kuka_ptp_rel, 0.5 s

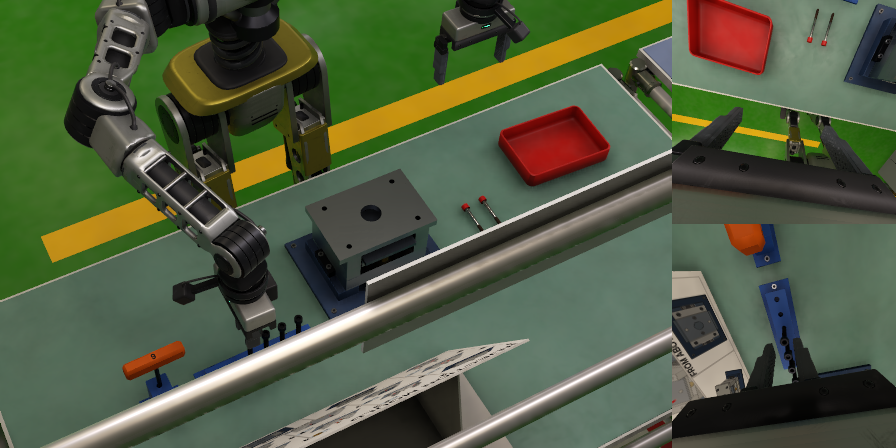R joints 108 38 -124 60 -66 79 112, 563 -334 1039, 0 0 -100, -99 11 0, 26. L joints 120 57 -104 117 -70 93 -127, 371 224 1131, 0 0 -100, -11 -99 0, 110. Torso joints 476. Base. Camera 1295 -699 2374, -49 35 -80, 56 83 2

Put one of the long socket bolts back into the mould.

R: PTP_REL {A1 -1.51, A2 0.04, A3 -0.06, A4 0.06, A5 -0.41, A6 -1.52, A7 0.09}
L: GRIP(110.0)
